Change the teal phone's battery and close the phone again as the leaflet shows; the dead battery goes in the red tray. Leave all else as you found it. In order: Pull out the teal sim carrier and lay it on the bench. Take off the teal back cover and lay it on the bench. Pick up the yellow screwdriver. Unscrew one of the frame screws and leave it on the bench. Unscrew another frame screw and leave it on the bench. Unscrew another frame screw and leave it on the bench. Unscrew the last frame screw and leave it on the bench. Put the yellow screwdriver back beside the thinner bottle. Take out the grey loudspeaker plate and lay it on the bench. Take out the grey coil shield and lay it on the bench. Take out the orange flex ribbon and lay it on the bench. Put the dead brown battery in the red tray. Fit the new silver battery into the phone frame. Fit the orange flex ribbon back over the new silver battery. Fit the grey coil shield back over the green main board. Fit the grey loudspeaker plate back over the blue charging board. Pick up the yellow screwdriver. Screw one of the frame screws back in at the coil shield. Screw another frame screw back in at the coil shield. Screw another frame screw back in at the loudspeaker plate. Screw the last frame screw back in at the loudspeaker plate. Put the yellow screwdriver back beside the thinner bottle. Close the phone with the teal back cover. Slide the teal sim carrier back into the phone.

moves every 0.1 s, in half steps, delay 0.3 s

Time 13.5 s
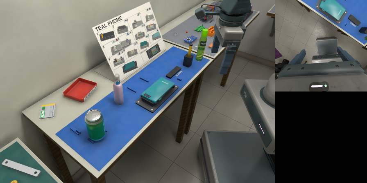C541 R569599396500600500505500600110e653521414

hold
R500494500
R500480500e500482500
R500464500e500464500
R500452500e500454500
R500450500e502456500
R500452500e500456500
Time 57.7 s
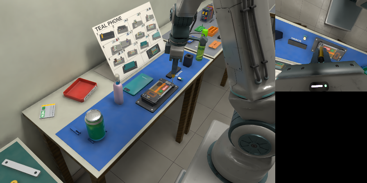C541 R542632427500600500502500400014e545517359

R498506501500370500500
R500506500500370500500
R500506500501370502500
R500506500501370502500
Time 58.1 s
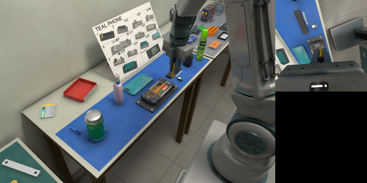C541 R542632427500600500585500448014e551515361

R500506500500370500500
R500506500500370500500
R500506500500370500500
R500506500501370502500
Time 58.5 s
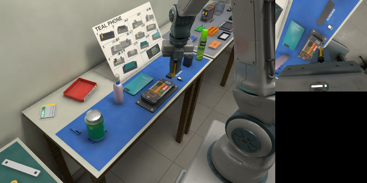C541 R542632427500600500597500524014e556514363

R500506500501370502500
R500506500500370500500
R500506500502370499500
R500506500500370500500
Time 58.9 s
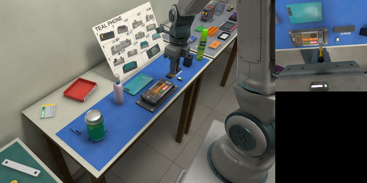C541 R542632427500600500532500595014e560514364

R500506500501370502500
R500506500500370500500
R500506500501370502500
R500506500500378500500
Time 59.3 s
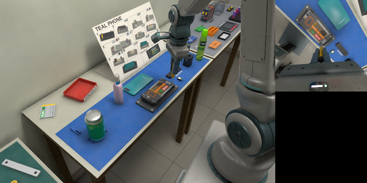C541 R542632427500600500455500590014e564514365

R500506500500420500500
R500506500500464500500
hold
hold
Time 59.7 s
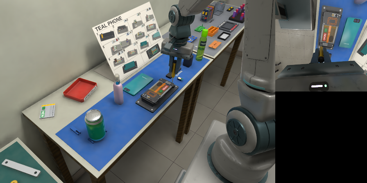C541 R542632427500600500406500533014e566514366

R500500500
R500496500500506500500
R500494500500548500500
R500496500502596499500
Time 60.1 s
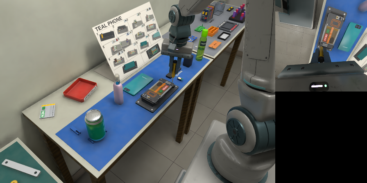C541 R542632427500600500405500530014e567514366

R498498501502620499500
R498500501500626500500
R500498500500626500500
R500500500499626498500
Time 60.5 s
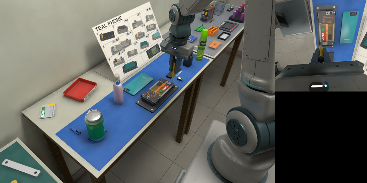C541 R542631427500600500443500582014e565514365

R500500500499626498500
R501500502500628500500
R501500502500628500500
R500500500500626500500
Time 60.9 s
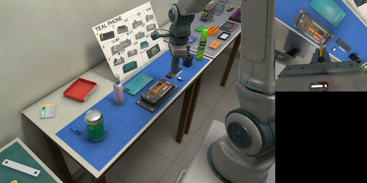C541 R542631427500600500518500598014e562514364

R500500500499626498500
R500500500499626498500
R500500500500626500500
R500500500500626500500
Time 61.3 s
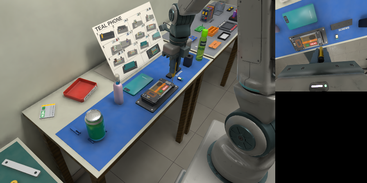C541 R542631427500600500593500537014e559514363

R502500499500628500500
R501500502500628500500
R500500500499626498500e471504491
R500500500499626498500
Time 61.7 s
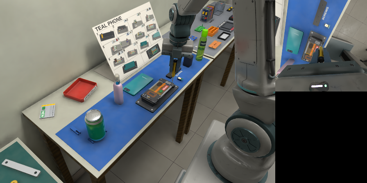C541 R542631427500600500592500461014e555514362

R500500500500626500500
R502500499500626500500
R502500499499626498500
R499500498499628498500
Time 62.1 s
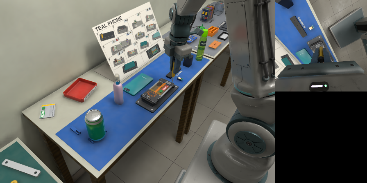C541 R542631427500600500527500404014e549515360

R500500500499628498500
R500500500499626498500
R500500500499626498500
R499500498502618499500
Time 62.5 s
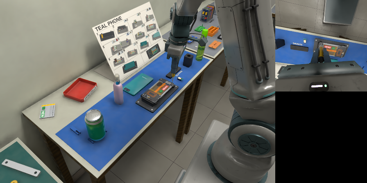C541 R542631427500600500441500419014e543517358

R499506498502576499500
R500510500500522500500
R501508502500456500500
R500506500500404500500
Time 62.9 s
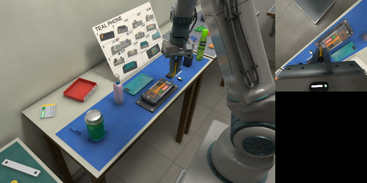C541 R542631427500600501402500482014e534520356

R500506500500378500500
R501506502500372500500
R501506502500370503500
R501506502501370502500
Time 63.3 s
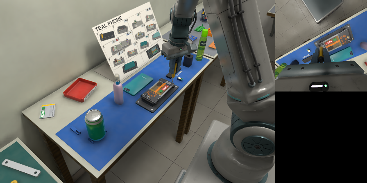C541 R542631427500600500423501436014e540518358

R501506502501370502500
R500506500500370500500
R500506500500370500500
R500506500501370502500
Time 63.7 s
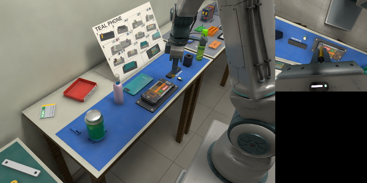C541 R542632427500600500502500400014e548516360

R500506500501370502500
R500506500500370500500
R498506501502370499500
R498506501500370500500
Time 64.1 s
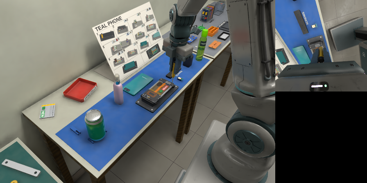C541 R542632427499600500579500439014e553515362

R500506500501370502500
R500506500501370502500
R500506500501370502500
R498506501500370500500
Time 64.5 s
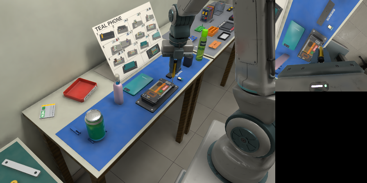C541 R542632427500600500597500524014e557514363

R498506501500370500500
R500506500500370500500
R500506500501370502500
R500506500501370502500
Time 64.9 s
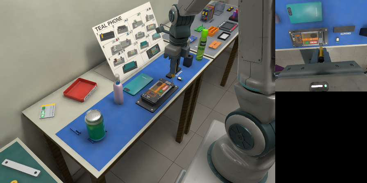C541 R542632427500600500542500591014e561514364

R500506500501370502500
R500506500500370500500
R500506500500370500500
R500506500501378502500
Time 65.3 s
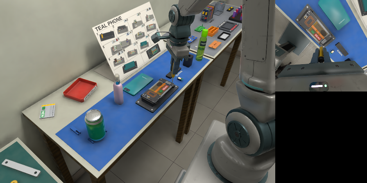C541 R542632427500600500455500589014e564514366

R500506500501420502500
hold
R500506500500492500500
hold
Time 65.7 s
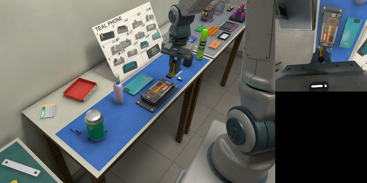C541 R542632427500600500406500533014e567514366

hold
hold
hold
R500500500
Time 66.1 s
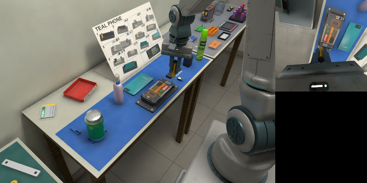C541 R542632427500600500405500530014e568514366

R500494500500506500500
R500494500500548500500
R500496500502594499500
R498500501499620498500
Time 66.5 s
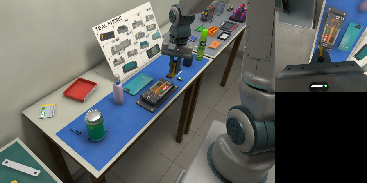C541 R542631426500600500405500532014e568514366

R498500501499626498500
R500500500500626500500
R500498500500626500500
R500498500500626500500
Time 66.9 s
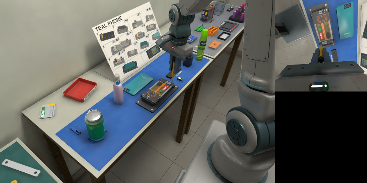C541 R542631427500600500453500588014e565514365

R500500503499628498500
R500502500499626498500
R500500500500626500500
R500500500500626500500
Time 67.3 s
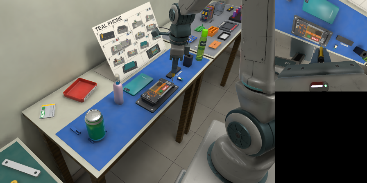C541 R542631427500600500539500592014e562514364

R500500500500628500500
R501500502499628498500
R503500500499626498500
R502500499500626500500
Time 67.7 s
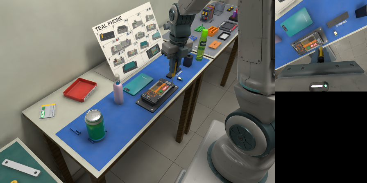C541 R542631427500600500596500527014e559514363

R500500500500626500500
R500498500500626500500
R500500500499626498500
R502500499499628498500
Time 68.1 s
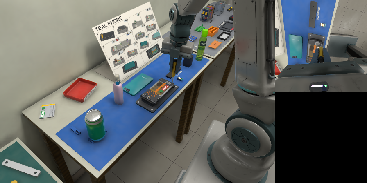C541 R542631427500600500581500441014e555514361

R500500500500628500500e468506490
R500500500500626500500
R499500498499626498500
R500500500499626498500
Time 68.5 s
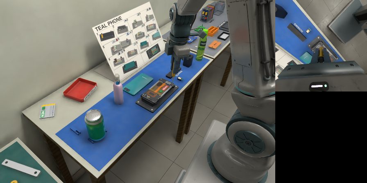C541 R542631427500600500504500400014e550515360

R500500500499626498500
R500500500499626498500
R499502498499618498500e449520486
R499506498502578499500
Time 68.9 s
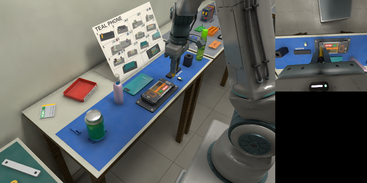C541 R542631427500600500425500434014e543517358

R500510500502524499500e470514496
R503506500500456500500e502500506
R501506502500404500500
R500506500501378502500e553480515
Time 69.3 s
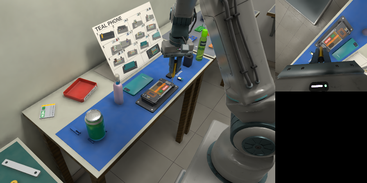C541 R542631427500600500402500481014e535520356

R500504500501374502500
R501504502500374500500
R501504502500372500500
R501504502501372502500
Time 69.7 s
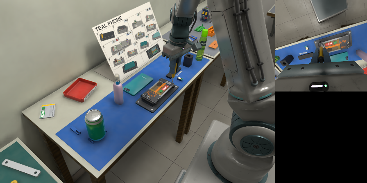C541 R542631427500600500438500421014e543517358

R501504502501372502500
R500504500500372500500
R500504500502372499500
R500506500501372502500
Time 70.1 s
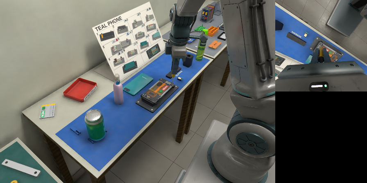C541 R542631427500600500522500402014e550515360

R501506502501372502500
R500504503500372500500
R498506501502372499500
R500506500502372499500
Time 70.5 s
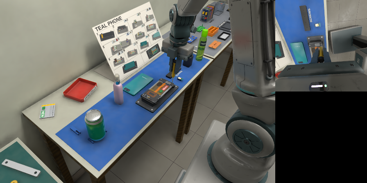C541 R542632427499600500589501455014e555514362

R500506500501372502500
R500506500500372500500
R500506500500372500500
R500506500500372500500
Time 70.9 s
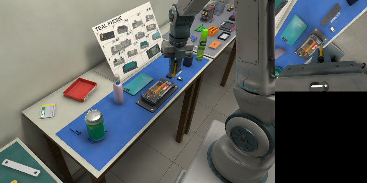C541 R542632427500600500587500550014e558514363

R500506500500374500500
R500504500500372500500
R500504500501372502500
R500504500501372502500
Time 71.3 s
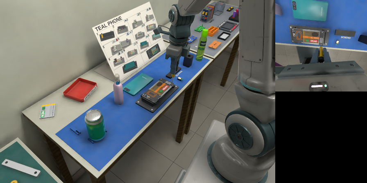C541 R542632427500600500527500596014e562514365

R500504500501372502500
R500504500500372500500
R500504500500374500500
R500504500500372500500
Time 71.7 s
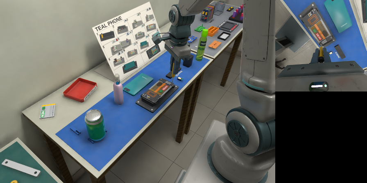C541 R542632427500600500443500582014e565514366

R500504500500380500500
R500498500500422500500
R500494500501466502500
R500488500
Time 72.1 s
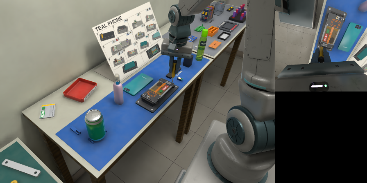C541 R542632427500600500400500510014e568514367

R502484499
hold
R500496500
hold
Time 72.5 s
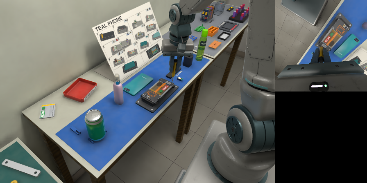C541 R542630426500600500400500495014e569513365

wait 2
R501498504500510500500
R503496510500524500500
R506494519500546500500
R508490528500566500500
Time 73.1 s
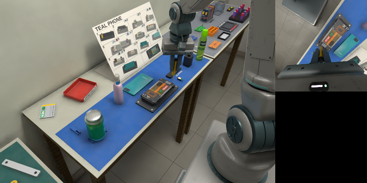C541 R542629426500600500400500495014e569513365

R510490533499582498500
R511488538499592498500
R513490539500596500500
R513490539500596500500
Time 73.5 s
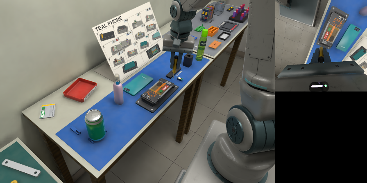C541 R543628431500600500405500532014e568514367

R513494539500596500500
R512496542500598500500
R511498541500598500500
R513500539499598498500
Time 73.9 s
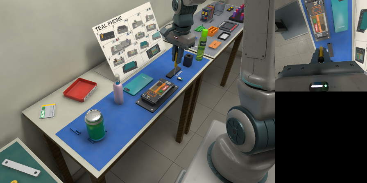C541 R546626439500600500446500584014e566516371

R513502539499596498500
R513504539502596499500
R513510539502598499500
R511514538500598500500
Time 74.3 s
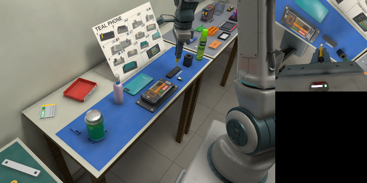C541 R548625447500600500512500599014e562519376

R513520539500596500500
R513522539500594500500
R511526538500590500500
R509528535500584500500
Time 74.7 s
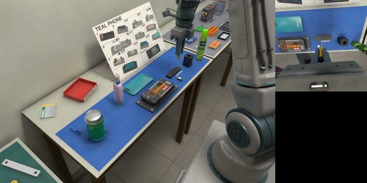C541 R551628455500600500573500569014e558523382

R509524529500572500500
R507518523500558500500
R506514516500540500500
R503508510500524500500
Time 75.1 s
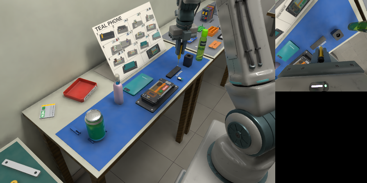C541 R553633463500600500600500508014e553528388

R501504504500512500500
hold
hold
hold
